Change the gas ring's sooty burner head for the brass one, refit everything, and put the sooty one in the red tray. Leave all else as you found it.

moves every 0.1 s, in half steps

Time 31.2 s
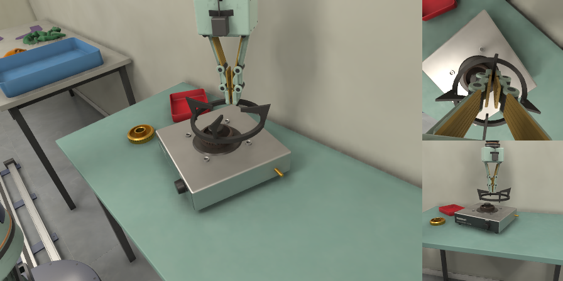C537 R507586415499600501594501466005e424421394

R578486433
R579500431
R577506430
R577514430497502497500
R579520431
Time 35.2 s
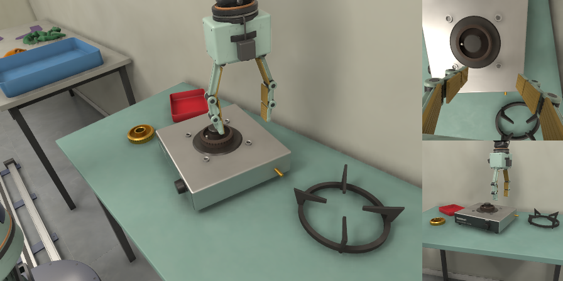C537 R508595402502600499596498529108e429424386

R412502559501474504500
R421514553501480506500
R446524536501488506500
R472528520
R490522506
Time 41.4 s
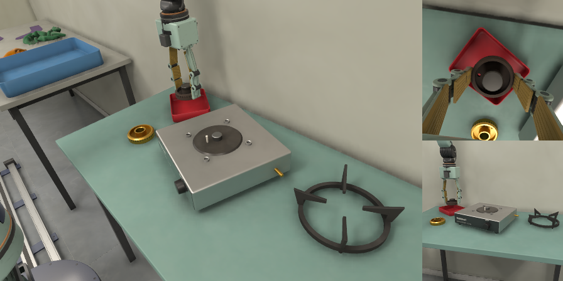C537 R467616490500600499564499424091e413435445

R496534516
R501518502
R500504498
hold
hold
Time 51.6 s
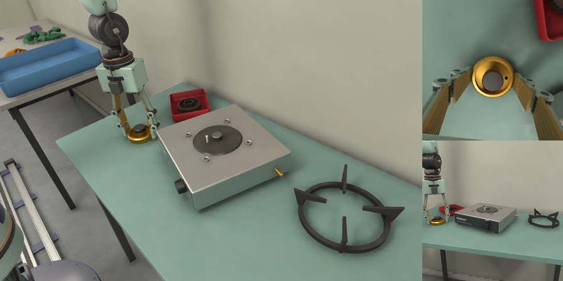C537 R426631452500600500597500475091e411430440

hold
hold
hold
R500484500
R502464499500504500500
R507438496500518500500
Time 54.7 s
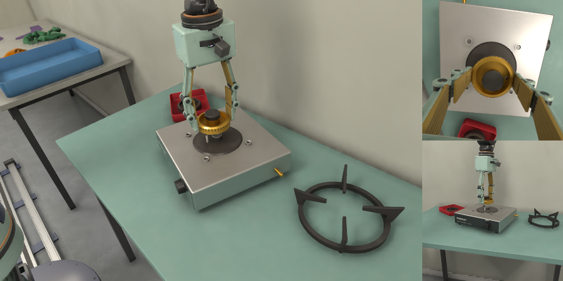C537 R492601412498600500408498462091e425421394

R508518494499502496500
hold
hold
hold
R500500502
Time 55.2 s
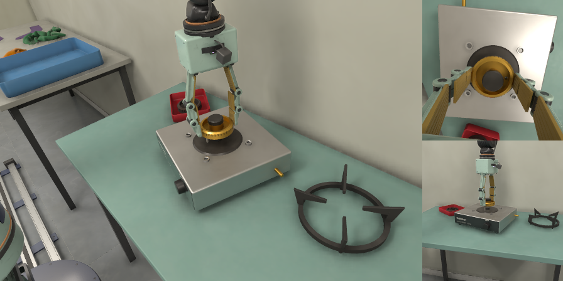C537 R493603411500600500407500463091e426423394

R500504502
R498506501
R498508501500502500500
R498508501
R500510502
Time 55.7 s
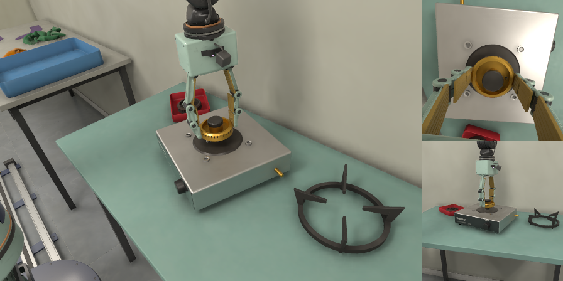C537 R492605412500600500407500464091e427424395

R500508500
R500508500
R500510500
R500512500
R498512500
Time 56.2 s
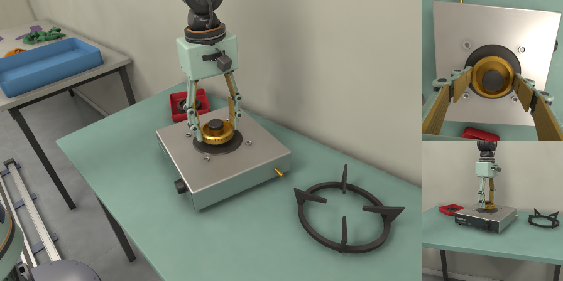C537 R493608412500600500407500463091e429425395

R498510500
R500510500
R500510500
R500512502
R500512502
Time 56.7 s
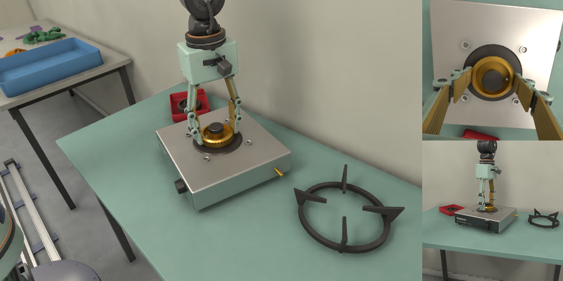C537 R492610412500600500407500463091e430427396

R500510500
R500504500
R500502500
R500500500
hold
hold
R500502500500500500515
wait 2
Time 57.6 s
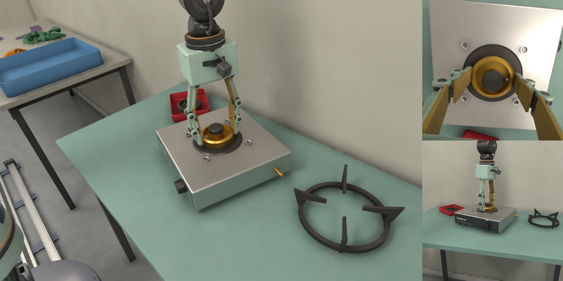C537 R492611412500600500407500463096e430427396

hold
hold
hold
R500490500
R500474500
R500450498
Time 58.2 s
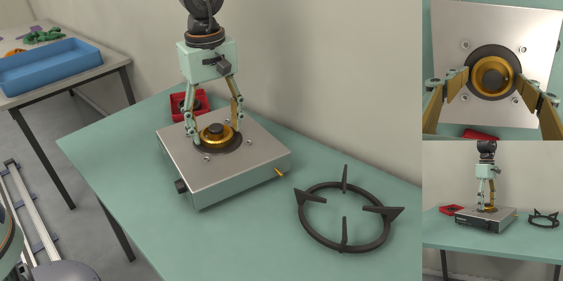C537 R492609412500600500407500463106e429426395

R503430497
R517430481500504500500
R538446456500510502500
R557474434501516502460
R568494422501522502460
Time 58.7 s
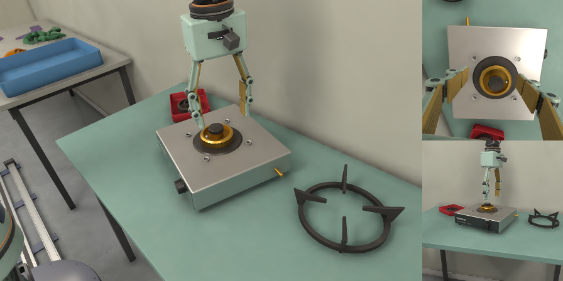C537 R499594404500600500405500470106e424420388

R574510417500526500460
R574520417498528500460
R572522417499528498460
R572524415497526497460
R570524416497526497471
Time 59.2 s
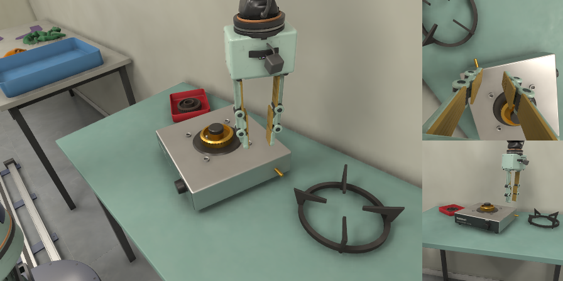C537 R519598382498600501400499494039e437430375

R572524417497528497500
R572526417499528496500
R574526417499526496500
R572526417497526495500
R572528417497528497500
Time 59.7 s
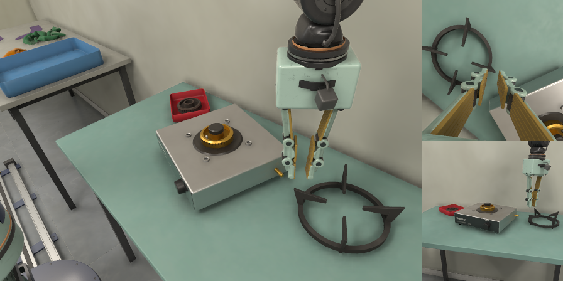C537 R538604360498600501402498519024e448444362

R569530418497526497500
R568534424497520495500
R554530439497514495500
R537526458
R520520476
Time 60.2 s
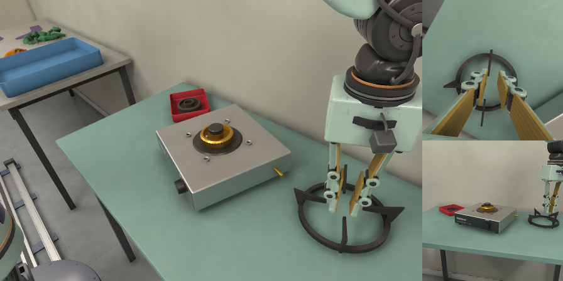C537 R554611342498600501406498535024e458460351

R508510492
hold
hold
R500500500
R500508500
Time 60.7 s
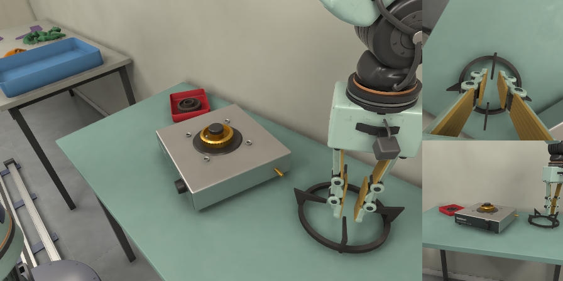C537 R555612341500600500406500535024e458460351

R501520502
R503536505
R503546505
R502544500
R500536500
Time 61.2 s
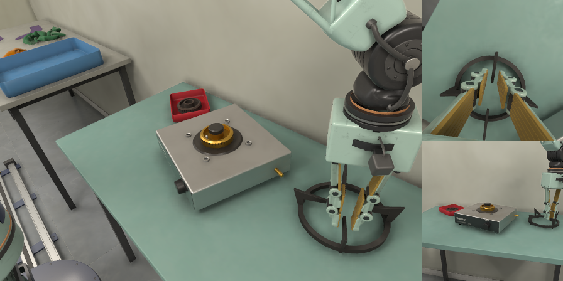C537 R555621342500600500406500535024e461466351

R498522500
R500510500
hold
hold
R500498500500500500476
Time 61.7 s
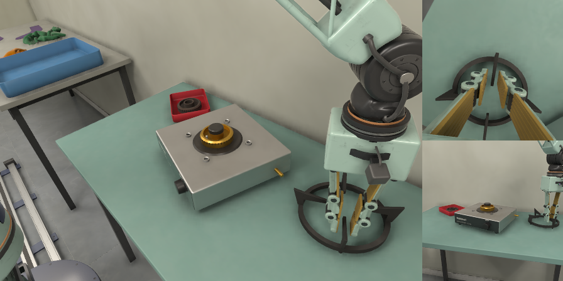C537 R555624342500600500406500535024e462468351

hold
R500500500
hold
hold
hold
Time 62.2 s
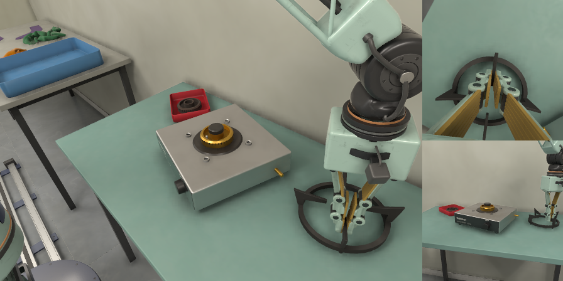C537 R555624342500600500406500535005e462468351

hold
hold
hold
hold
R500486500
R500466502
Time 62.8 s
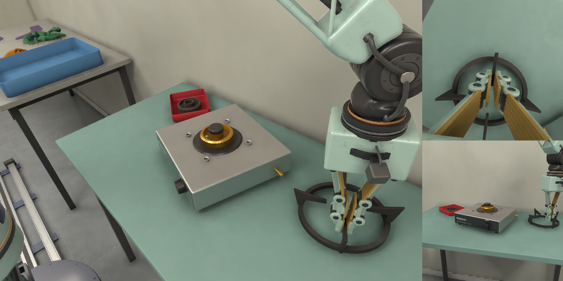C537 R555624342500600500406500535005e462467351

R494436507
R487410511
R474400521
R463402532
R450416543
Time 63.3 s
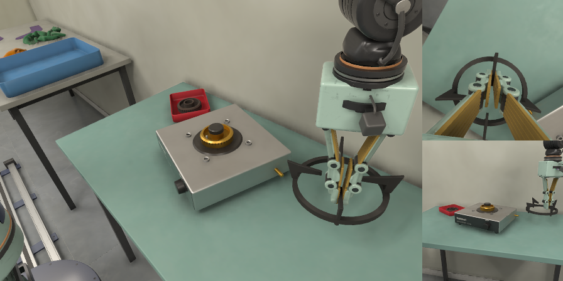C537 R550603346501600499406501535005e453451355

R440428551
R432442560
R427452565
R424462568
R422470567
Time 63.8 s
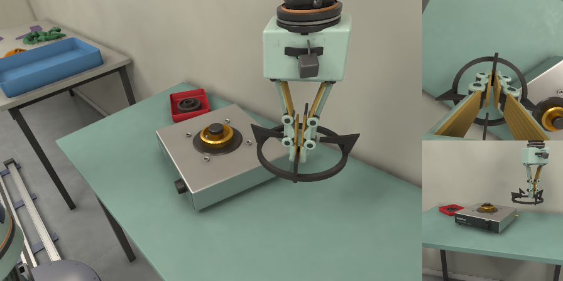C537 R532589362502600498406502535005e438431364

R421478569
R419484569
R419486571
R419486571
R419490571
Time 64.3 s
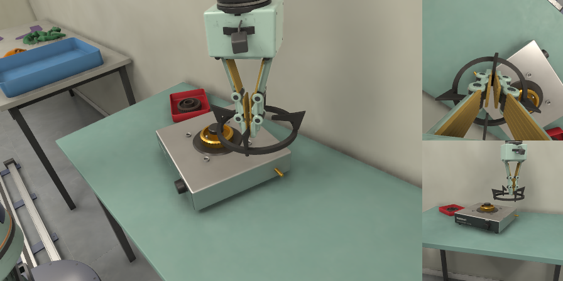C537 R510585380502600498406502535005e425418375

R421496569
R424510568
R427526565
R442550552
R459566535
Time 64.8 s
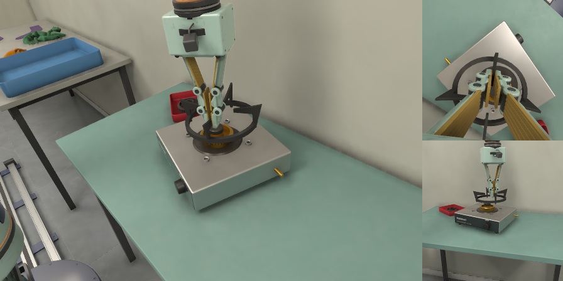C537 R491591397502600498406502535005e418414385

R477560517
R492540506
R498516501
hold
hold
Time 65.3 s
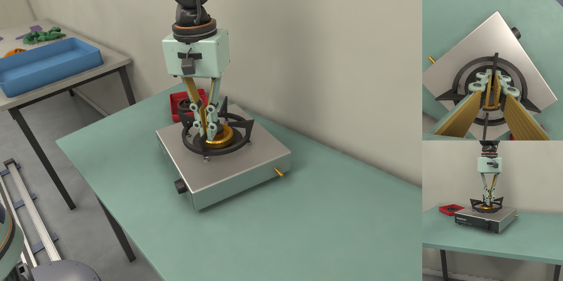C537 R488601399499600499406500535005e423419387

hold
R500498500502500499500
R502500500
R502502500504500499500
R502504500
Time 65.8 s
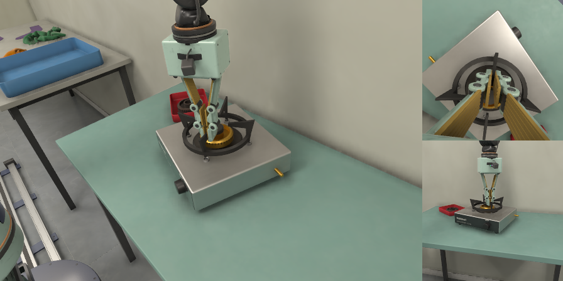C537 R488602400500600499406500535005e424419387

R502504500
R501506502
R500506502
R500506500
R500504500
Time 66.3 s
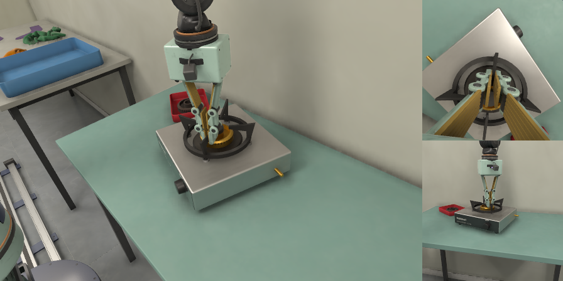C537 R488605400500600500406500535005e426421387

R500500500
hold
R500500500502500499500
hold
hold
R500496500
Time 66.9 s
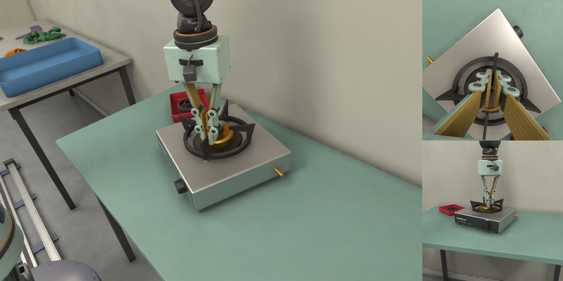C537 R488605400500600500406500535005e426421387

hold
hold
hold
hold
R500496500502500499516
R500500500500500500500
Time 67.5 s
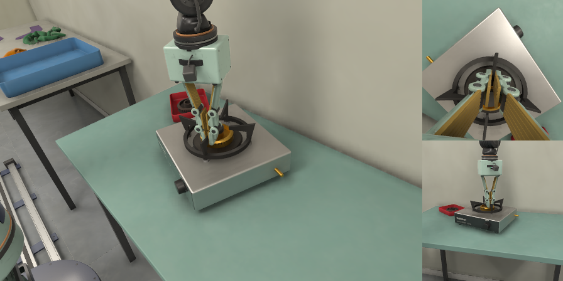C537 R488605400500600500406500535005e426421387

hold
hold
R498500500500500500540
R500492500500500500540
R500480500500500500540
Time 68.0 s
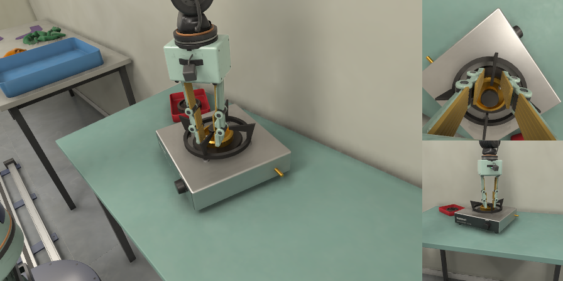C537 R488605400500600500406500535038e425421387

R500454500500500500540
R500432502500500500540
R502412509500500500540
R506406518500500500540
R513412532500500502540
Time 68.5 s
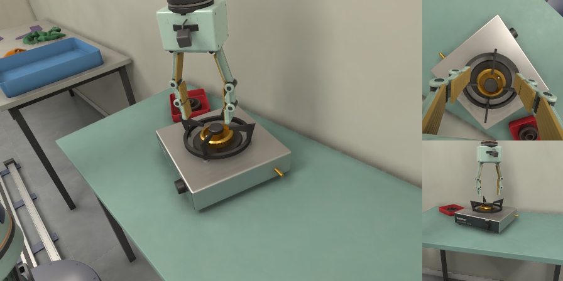C537 R489586402501600500406501535105e414411386

R516424543500500502540
R517444541500500502540
R511462530502500500540
R508480518502498500528
hold
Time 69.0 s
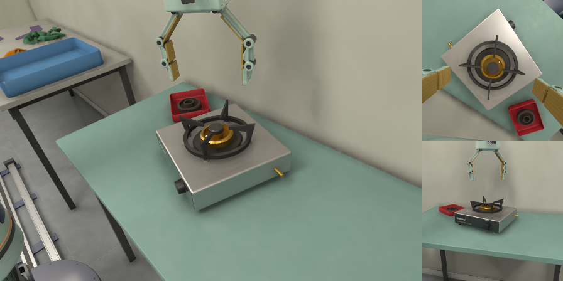C537 R492572410501600500406501535170e408407389

hold
hold
hold
hold
hold
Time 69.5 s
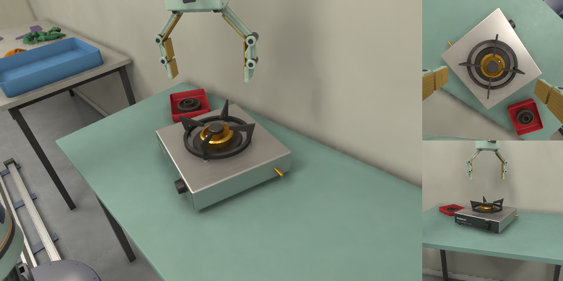C537 R492572410500600500406500534176e408407389

hold
hold
hold
hold
hold
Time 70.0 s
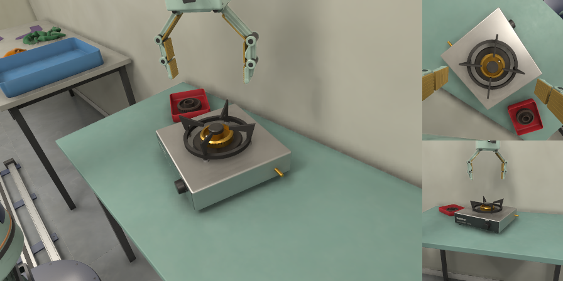C537 R492572410500600500406500534176e408407389

done
